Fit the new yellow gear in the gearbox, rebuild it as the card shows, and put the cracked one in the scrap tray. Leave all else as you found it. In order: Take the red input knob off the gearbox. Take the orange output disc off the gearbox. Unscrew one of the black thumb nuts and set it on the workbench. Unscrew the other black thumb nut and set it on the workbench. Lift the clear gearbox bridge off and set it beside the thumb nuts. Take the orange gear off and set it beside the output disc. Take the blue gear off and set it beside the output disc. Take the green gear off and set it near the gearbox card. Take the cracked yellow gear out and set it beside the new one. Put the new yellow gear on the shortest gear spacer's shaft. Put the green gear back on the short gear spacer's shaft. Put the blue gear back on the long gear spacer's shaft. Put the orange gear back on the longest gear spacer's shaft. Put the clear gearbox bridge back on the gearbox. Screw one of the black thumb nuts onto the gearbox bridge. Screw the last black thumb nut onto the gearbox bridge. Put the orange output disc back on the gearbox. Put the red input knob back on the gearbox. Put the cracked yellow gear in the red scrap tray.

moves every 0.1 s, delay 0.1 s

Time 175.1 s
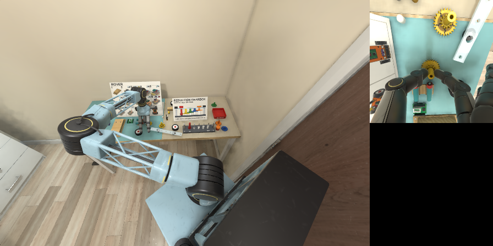C550 R425700420502600495505495400011t500481676i530624657m500515679r470625657e406598313

R501488499t500513494i500493506m500479489r500493506
R508480498t500514494i500492506r500492506
R517474497t500515494i500492506m500479490r500492506
R531470496500499500500i500492506r500492506
R543470494i500492505r500492505e507479499
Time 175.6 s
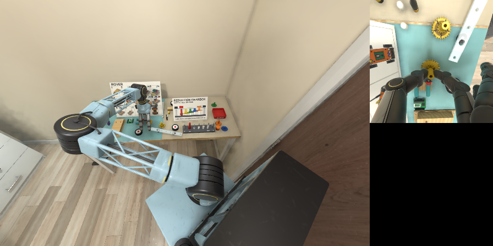C550 R429691419501600495505495400008t500482675i530614665m500513678r470614665e408590312

R551475492500499500500i500492505r500492505e507481502
R553481491i500492505r500492505e508482505
R555483492i500492505r500492505e509482509
R555483492499499499500i500492504r500492505e510483511
R555482491i500493503r500494503e511483512
